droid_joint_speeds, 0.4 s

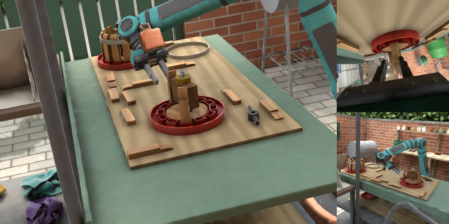R joints 6 17 92 48 108 -126, 714 84 104, -42 76 -49, -87 -49 0, 34. Base. Camera 520 1639 711, 11 -90 -42, -99 -6 -12

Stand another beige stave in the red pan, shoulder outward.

[0.11, 0.31, -0.40, -0.02, -0.13, 0.13, 0.69, 0.000, 0.000, 0.000]
